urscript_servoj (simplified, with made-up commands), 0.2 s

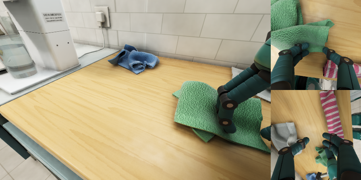R joints 93 77 -74 119 102 -87 -97, 386 -232 1024, 0 0 -100, -94 35 0, 36, tips 0 -27 145, 12 26 147, -12 26 147. L joints 111 19 -99 91 -76 67 2, 370 -77 910, 0 4 -100, 6 -100 -4, 37, tips 0 27 146, 12 -26 147, -12 -27 147. Torso joints 486. Base. Head 25 35. Camera 188 37 1060, 74 35 -57, 42 -91 0
right: servoj([1.6156, 1.3358, -1.2855, 2.0827, 1.7796, -1.5174, -1.6873])
right: rq_move(183)
right: set_thumb([0.000, -0.027, 0.145])
right: set_index([0.012, 0.026, 0.147])
right: set_middle([-0.012, 0.026, 0.147])
left: servoj([1.9356, 0.3352, -1.7284, 1.5948, -1.3189, 1.1625, 0.0436])
left: rq_move(181)
left: set_thumb([0.000, 0.027, 0.146])
left: set_index([0.012, -0.026, 0.147])
left: set_middle([-0.012, -0.027, 0.147])
set_torso([0.486])
set_base([0.000, 0.000, 0.0000])
set_head([0.4374, 0.6094])

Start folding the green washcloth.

right: rq_move(182)
left: servoj([1.9241, 0.3295, -1.7387, 1.5927, -1.3324, 1.1502, 0.0481])
left: set_thumb([0.000, 0.028, 0.145])
